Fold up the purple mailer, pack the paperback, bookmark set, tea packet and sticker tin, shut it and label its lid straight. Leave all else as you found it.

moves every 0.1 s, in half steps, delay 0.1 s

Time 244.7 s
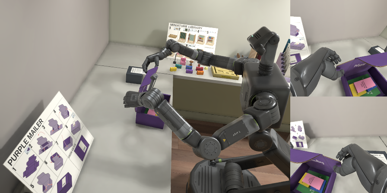C533 R522670578484571431403500523024t515528624i521567625m504567625r488566622l472569609e620668636 L503670500516571569597500477026t515474624i521432625m504433625r488433622l472431609e580677432

Rt500504500i500495500m500495500r500494500l500495500 Lt500497500i500504500m500505500r500506500l500505500
Rt500504500i500494500m500495500r500494499l500495500 Lt500497500i500504500m500505500r500506500l500505500
Rt500504500i500494500m500495500r500494499l500495500 Lt500497500i500504500m500505500r500506500l500505500
Rt500504500i500494500m500495500r500494500l500495500 Lt500496500i500504500m500505500r500506500l500505500
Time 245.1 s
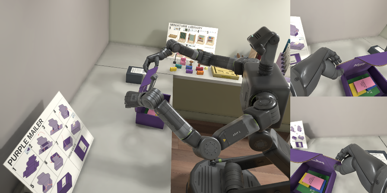C533 R522670578483571431403500523013t515532624i521560626m504561625r488559621l472563609e620668636 L503670500517571569597500477018t515471624i521437625m504439625r488441622l472437609e580677432

Rt500505500i500494500m500495500l500495500 Li500504500m500505500r500506500l500505500
Rt500505500i500494500m500495500r500495500l500495500 Lt500496500i500504500m500505500r500506500l500505500
R507498501500508500500t499505500i500494500m500495500r500496500l500495500 L505498497500492500500t500496500i500504500m500505500l500505500
R516502500500522500500t499505500m500495500r500497500l500495500 L514502493500478500500t499496500i500505500m500505500l500505500
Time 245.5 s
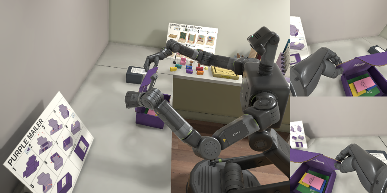C533 R522670578482571431403500525001t515538625i521554626m504555626r488553622l472556609e621668636 L503670500515571569598500478007t516466624i521442625m504446626r488448622l472443609e580678432

R524504497500532500500t500502499m500499499r500497500l500495500e518498516 L522502490500466500500t499496500i500505500l500504500
R528504495500536500500t500506497i500495498m500499498r500496500l500494500 L528502493500462500500t500496500i500505500m500501499
R528504493501538498500t501511496i500494498m500498498 L528502495500462500500t500499500m500502499r500501500
R526502488500538500500r500497499 L528502501500464500500t500496499i500501499m500504498r500504500l500504500
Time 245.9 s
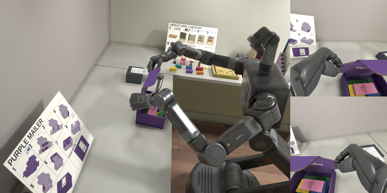C533 R526671578466571438412500548000t516537624i521551626m504554625r487551623l472550609e624668639 L507671499497571571600500504002t515464625i521447625m504446626r488449622l472447609e586681425

R526500483500538500500i500496498r501496498 L530500505500464500500t501492497i500502498m500506497
R527500476500538500500m500497499r501495497 L536500510500462500500t501490497i500502499r500503499
R526500470498536499500i499496498r501494497 L539500516501462498500i500503499m501506498r501505498
R524498463498536499500i499495498 L540498521501464498500m501506498
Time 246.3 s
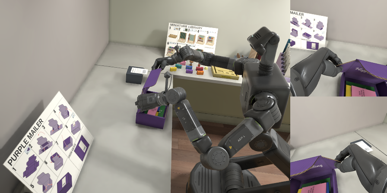C533 R531671575451571450428500570000t516539624i522552626m504554625r487550622l472549609e621669636 L513671499479571567595501530000t515462624i521448625m504447626r487451623l472451609e588684424

R523498456500534500500e455496458 L539498529501466498500
R520498453500530500500t500509497i499492497r501498499 L536498534500470500500i499505498r500501499
R513498461500522500500 L529496531500478500500
Li499505498m500503499r499500500
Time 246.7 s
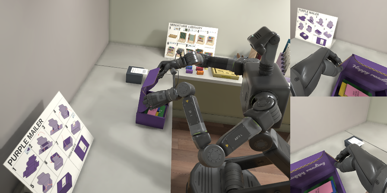C533 R534671568440571462446500584000t516539624i521555626m504552625r488547621l472549609e613669628 L519671504464570561587500550000t516463624i521446625m504450625r488454621l472451609e585686430

R502498489500502500500m500501500 L508496509
Rm500499500
hold
R502498494
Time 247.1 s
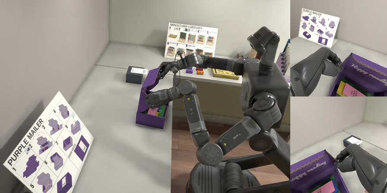C533 R534671567439571463447499585000t517539624i521555626m504552625r488547621l472549609e612669627 L519671505463570561586500551000t516463624i520446625m504450626r487454621l472451609e585686431

R504498493498496499500t499506498i500494498 Lt500494498i500504498m500501499
R502498489498492499500t500501500i500499500m500501500 L508498509500508500500t500499500i500501500m500501500
R503498484500486500500t500499500i500501500r500501500l500501500 L509498514500512500500t500501500i500499500m500499500r500499500l500499500e500494494
R505498483500484500500t500499500m500502500r500502500l500502500 L511498515498514499500t500501500i500499500m500498500r500498500l500498500
R505498483500484500500t499499499i500501499m500503500r500503500l500503500 L511498515500516497500t499502500i500499500m500498500r500497500l500497500
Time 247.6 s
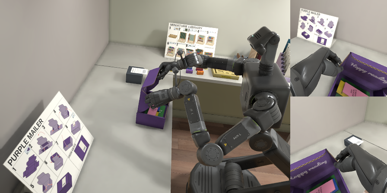C533 R534671565441570460443499582003t517537625i521558627m504553625r488547621l472549609e612669627 L520671506466570562588501548003t517464625i520443626m504449626r487454621l472450609e585685430

R502500483498484499500t499498499i500500499m500503500r500503500l500503500 L509498514501516498500t499502500i500499500m500497500r500497500l500497500
R503500484498482499500t498494499i500506499m500507500r500510500l500507500 L509500514500518500500t499506499i500496499m500491500r500490501l499492500
R503498484500480500500t498488499i500510498m500512500r500516501l500517500 L511500515500518500500t498512499i500488500m500488500r499478502l499484500
R506498484501480498500t497481499i500514498m500515500r500519501l500522500 L511500515500518500500t498519499i501486499m500485500r499475501l499480500
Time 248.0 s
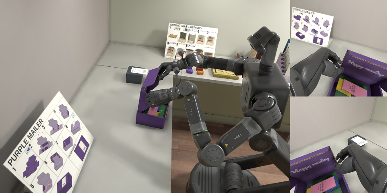C533 R535671563446570454435500576014t517532624i521565627m504559625r488555621l473556609e614669629 L522671508472570565592500539015t516470625i520437626m504442626r487446622l472444609e586685429

R505498486500482500500t499486500i500515497m500513500l500518500 L511498512500520500500t499513500i501483498m500484500r501484499l500485500
R505498486500480500500t500493501i500510498m500510501r500510500l500511500 L511498512500520500500t500505500i501487497r501492499l500489500
R503498487500478500500r500507500 L509498511498520499500t500499500i501492498l501494500
R505500494500478500500t500501500e514494518 L506498505498522499500l501496500
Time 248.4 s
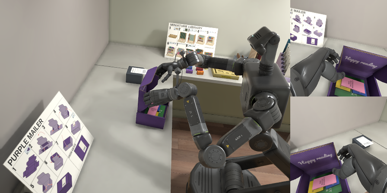C533 R536671560452571448426500567047t515517624i520583624m504575625r488573622l472577609e615670630 L524671510481571568596500526048t515484624i521417623m504425626r487425622l471424610e587685427

R504500517498476499500t500501500i501496500 L496498486500524500500t500499500i501501501
R503498540498472499500i501494501 L484496467500528500500i501503501
R500494561500470500500i501493501 L473496449500530500500i501505502
R496494568500468500500i501493501 L465494443500532500500i501505501
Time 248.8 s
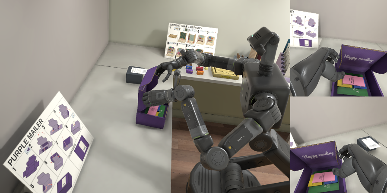C533 R537671564463571440415501553046t515518624i521581624m504576626r488576622l472578610e623669638 L523671506494571570600500509047t515483624i521417624m504424626r487424622l472422609e589683422

R488492569500466500500i501494501 L458492445500534500500i500505501
R476490564500464500500i500498501 L449490455502536501500
R461490554499464502500 L442492473502536501500i499503500
R449492540499466502500 L436494491500534500500
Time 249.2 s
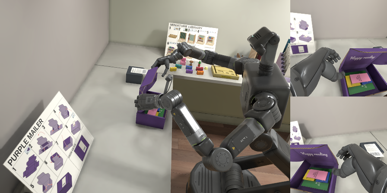C533 R533670577479571433405501531043t515518624i522575625m504576626r488576622l472578610e628667642 L514670496511570570599500484044t515483624i521423625m504424626r487424622l472422609e586679423

R441496522502470501500 L437496511499530502500i500501500
R445498508502476501500 L446498519499522502500
R467498501 L470500513499512502500
hold
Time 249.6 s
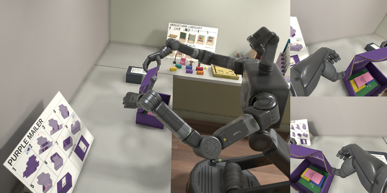C533 R522670581492570429401501512043t515518624i521576625m504576626r488576622l472578610e619666636 L502670498525570566594500466043t515483624i521424625m504424626r487424622l472422609e578674434

L504496498
hold
R503500500500500500500
hold
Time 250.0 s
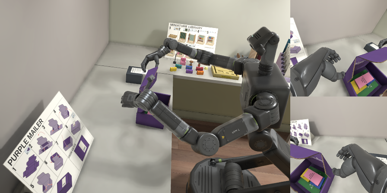C533 R522670581492571430401500512043t515518624i521576625m504576626r488576622l472578610e620666636 L502670498525571566594500465043t515483624i521424625m504424626r487424622l472422609e578674434

hold
L502498501
hold
hold
R502500486500492500500 L511500512500506500500
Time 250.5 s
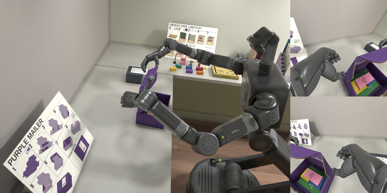C533 R522670581492571430401500511043t515518624i521576625m504576626r488576622l472578610e620666636 L502670498525571566594500465043t515483624i521424625m504424626r487424622l472422609e578674434

R502502473500486500500 L520502523500512500500
R506502463500484500500 L527504529500514500500
R510502464500488500500 L527500527500512500500
R515500462500488500500e492498491 L530498526500512500500
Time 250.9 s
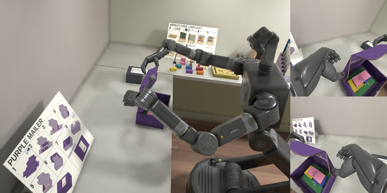C533 R523671574499571429400500502043t515518624i521576625m504576626r488576622l472578610e617667633 L506671503530571564591500458043t515483624i521424625m504424626r487424622l472422609e577675436

R515498462500490500500 L529498528500512500500
R509496463502490501500 L525498532500510500500
R502498462500490500500 L519498536500510500500t501500500
R493498462500490500500 L512498537500510500500t502499500
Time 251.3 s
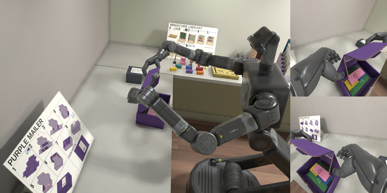C533 R524671567504571430400500494043t514518624i521576625m504576626r488576622l472578610e615666631 L511671509535571561587500451043t514483624i521424625m504424626r487424622l472422609e577676438

R491498465500490500500 L507498535500510500500
R494498479t502501500 L506498524
R499498492
hold
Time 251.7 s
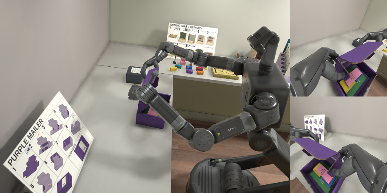C533 R523671562508571430401500490044t514517624i521576625m504576626r488576622l472578610e611666627 L512671514538571559585500447044t514483624i521424625m504424626r487424622l472422609e575675442

Lt502498501
Rt502501500
R508500497500500506500 L508500499503500505500
R521506494504498517500 L521506494505502518500t503498500
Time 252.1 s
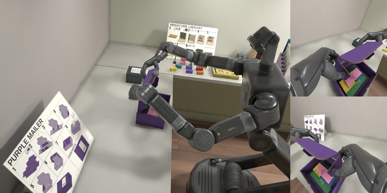C533 R523671562507571430401499490043t514517624i521576625m504576626r488576622l472578610e612667628 L512671514537571560585501447043t515482625i521424625m504424626r487424622l472422609e576676441

R531512492504498525500t503501500 L531514492507502525500
R535516491506498527500 L536516492506502527500
R535518491506498524500 L535518493506502524500
R533520492506500524500t501501500 L532518494504500522500t500500499
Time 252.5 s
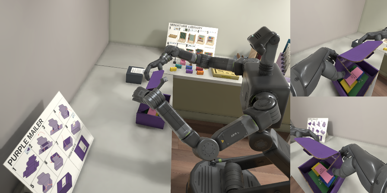C533 R529674561495574433402482488043t516518624i521576626m504576626r488576622l472578610e619672633 L518674512525574562582518446042t517481625i521424625m504424626r487424622l472422609e582684434

R531522492506500524500 L531522492504500522500e536532465
R531524492504500522500t500501500i499499500 L529522494506500524500
R528526493506500521500 L529524494507500522500t499500500
R527528494504500522500i499498500 L527528494507500522500
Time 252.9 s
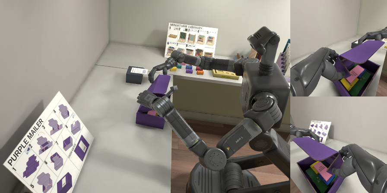C533 R535679559482575436407467487044t516518624i521577626m504576626r488576622l472578610e626677637 L523679511513575565578533447043t516482624i521423625m504424626r487424622l472422609e590691427

R524530494506500524500t500501500e533522513 L524528494506500524500i499502501
R521532494506500524500t499501500 L522530496504500522500
R517526496505500518500 L517524496504500517500i499502500
Ri500497499 L508514499502500510500t500499501
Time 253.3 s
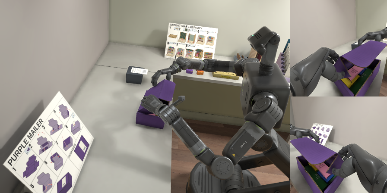C533 R539684558471573439413453485044t515517624i520577626m504577626r488576622l472578610e633682639 L527684510501573568572547448044t515483624i521424626m504424626r487424622l472422609e598698424

Rm500499499
Lm500501499
Lt501498500i500502500
R502500501501498498500t501503500i500498500m500499500 L502500501
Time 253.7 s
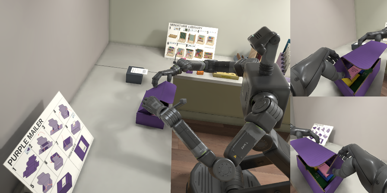C533 R539685558470573439413452485044t514517624i521576625m504576625r488576622l472578610e633682639 L527685510500573568571548448044t514483625i520424626m504424625r487424622l472422609e599698424

R504496501504490493500 L504504498500500503500
R509490502506482487500 L507508495502500504500t501497499
R510484501506478484500t502503500 L505506494502500504500
R513482501506476484500t502503500 Li500502499
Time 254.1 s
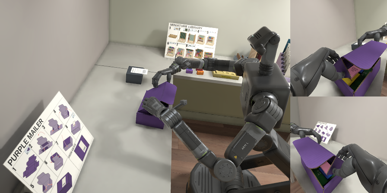C533 R540684559482577439412460475043t514518624i521576625m504576625r488576622l472578610e631677640 L528686509499573569570550449044t515482624i521423626m504423625r487424622l472422609e601699423

R514482499507476483500i501498500 Lm500501501
R513482498507476483500 L503498497i500503499
R513482498507474483500 L499488483
R511484499506476484500t501499500 L495478466i500503500m500502500
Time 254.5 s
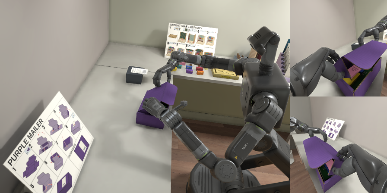C533 R543681559503581442414472457041t516520625i522575625m504576625r488576622l472578610e625673638 L527686508499573569570550448043t515482624i521424625m504423626r487424622l472422609e601699422

R510490498504484490500t500498500 L499468465494492498500t501498500i500503500
Rt499498500 L508468473485484492500t501500500i500499500m500500499
Ri499499500 L516468482479480487500t500501500
Ri499500500 L518468486478478486500
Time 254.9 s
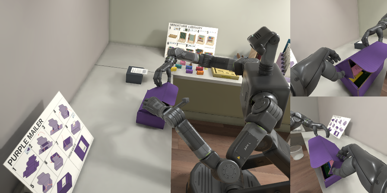C533 R544680559510582443416477451042t515518625i521575625m504576625r488576622l472578610e623672636 L528680502496578562576542451041t516481624i521425625m504424625r487424622l472422609e600692417

Rm500499501 L518468489478476486500
R503500500 L518468489476476485500
L518468489476476485500
L518468489478474486500
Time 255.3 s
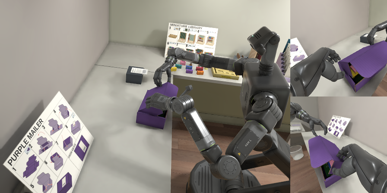C533 R544680559510582443416476451043t515518625i521575625m504577626r488576622l472578610e623672636 L531675499496588548588526460042t515482624i521425625m504424625r487424622l472422609e595684415

L518470489478476486500
Rm501497499 L518470489476476485500
L518470489476476485500
L518472489478478486500
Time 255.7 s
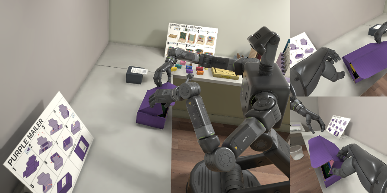C533 R544680559510582443416476451043t515518625i521575625m504577626r488576622l472578610e623672636 L534669496499595533596511473042t515482624i521425625m504424625r487424622l472422609e588675418

Ri501500500 L512482492485486492500
hold
Rm500497499
hold
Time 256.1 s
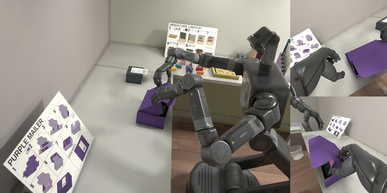C533 R544680559510582443416476451043t515518625i522575625m504577625r488576622l472578610e623672636 L536667494500596526598506479042t515482624i521425625m504424625r487424622l472422609e585672420

hold
Rm500496500
Ri499501501
L504496501
Ri499500500
Rm500496499
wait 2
Ri501500500 L504498525497502500500
